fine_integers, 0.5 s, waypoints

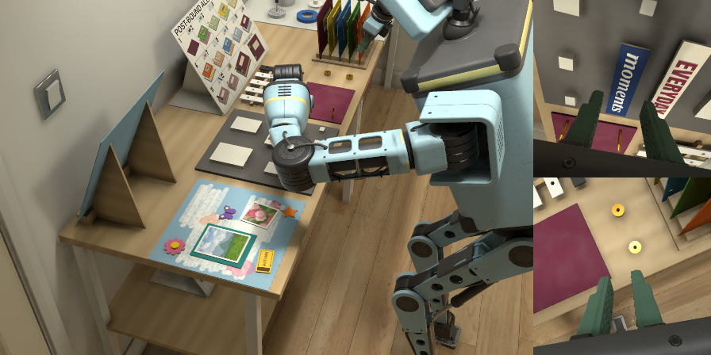R 413 -360 146, 36 -6 -93, -16 -99 1, 20. L 508 -6 69, 2 -35 -94, 100 5 0, 40. Base. Camera 25 1365 1144, 29 -69 -66, -93 -38 -1
41345,-35962,14576,30416,-2476,5770,2041,50776,-635,6915,19702,20724,-3494,3977,0,0,0

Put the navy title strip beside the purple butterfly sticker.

41346,-35979,14581,30417,-2477,5773,2041,50976,-1947,3508,19704,20718,-3495,4567,13,15,0
